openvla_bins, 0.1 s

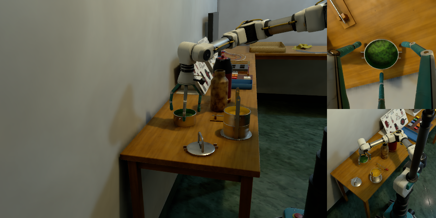R 102 15 1292, -2 92 39, -92 14 -37, 138, tips 0 -76 200, 65 38 200, -65 38 200. Camera 523, -4 -94 -35

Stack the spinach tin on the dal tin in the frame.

128 131 129 128 128 128 202 128 128 128 128 128 128 128 128 128
